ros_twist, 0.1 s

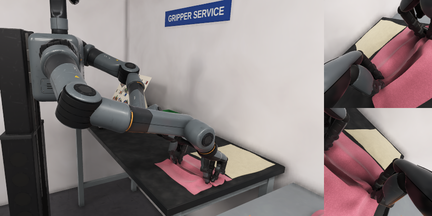R 571 -374 18, 1 2 -100, 87 50 2, 0, tips 17 30 123, 23 46 123, 6 44 121, -14 43 56. L 498 -223 18, 2 0 -100, -98 -22 -2, 0, tips 18 -35 123, 24 -49 125, 6 -46 123, -14 -43 56. Base. Camera 204 -1085 452, 24 94 -24, 97 -24 4

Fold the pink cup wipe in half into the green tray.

right_twist: {linear: {x: 0.000, y: 0.008, z: 0.011}, angular: {x: 0.00, y: 0.00, z: 0.00}}
right_gripper: {position: 0.000}
right_thumb: {thumb_x: 0.000, thumb_y: 0.000, thumb_z: 0.000}
right_index: {index_x: 0.000, index_y: 0.000, index_z: 0.000}
right_middle: {middle_x: 0.000, middle_y: -0.012, middle_z: 0.003}
right_ring: {ring_x: 0.000, ring_y: 0.000, ring_z: 0.000}
left_twist: {linear: {x: 0.006, y: -0.002, z: 0.012}, angular: {x: 0.00, y: 0.00, z: 0.00}}
left_gripper: {position: 0.000}
left_thumb: {thumb_x: 0.000, thumb_y: 0.000, thumb_z: 0.000}
left_index: {index_x: 0.000, index_y: 0.000, index_z: 0.000}
left_middle: {middle_x: 0.000, middle_y: 0.000, middle_z: 0.000}
left_ring: {ring_x: 0.000, ring_y: 0.000, ring_z: 0.000}
cmd_vel: {linear: {x: 0.000, y: 0.000}, angular: {z: 0.00}}
